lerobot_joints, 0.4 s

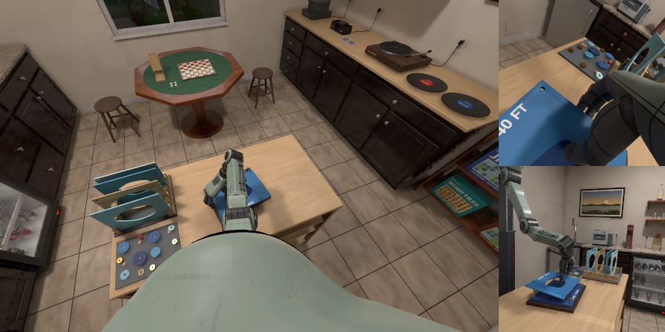R joints 2 29 54 32 -105 -110, 551 79 79, -13 -3 -99, -39 92 2, 55, tips 19 17 149, 31 92 150, 8 91 149, -14 51 68. Torso joints 801. Base. Camera 103 -11 972, 59 -9 -81, -15 -99 0
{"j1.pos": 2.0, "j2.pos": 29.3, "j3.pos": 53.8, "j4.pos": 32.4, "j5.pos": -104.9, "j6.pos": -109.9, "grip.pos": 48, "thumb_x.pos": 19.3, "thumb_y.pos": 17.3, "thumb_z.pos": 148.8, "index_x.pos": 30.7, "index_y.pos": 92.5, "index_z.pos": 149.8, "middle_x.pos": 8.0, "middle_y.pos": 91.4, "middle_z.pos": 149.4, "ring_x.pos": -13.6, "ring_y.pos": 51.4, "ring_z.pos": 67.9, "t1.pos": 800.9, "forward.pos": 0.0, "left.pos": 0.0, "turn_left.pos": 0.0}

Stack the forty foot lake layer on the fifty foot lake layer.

{"j1.pos": 3.5, "j2.pos": 23.4, "j3.pos": 67.2, "j4.pos": 35.1, "j5.pos": -106.0, "j6.pos": -112.2, "grip.pos": 35, "thumb_x.pos": 23.3, "thumb_y.pos": 57.8, "thumb_z.pos": 138.4, "index_x.pos": 28.7, "index_y.pos": 70.1, "index_z.pos": 144.9, "middle_x.pos": 7.3, "middle_y.pos": 71.5, "middle_z.pos": 143.4, "ring_x.pos": -13.6, "ring_y.pos": 52.2, "ring_z.pos": 67.7, "t1.pos": 800.9, "forward.pos": 0.0, "left.pos": 0.0, "turn_left.pos": 0.0}
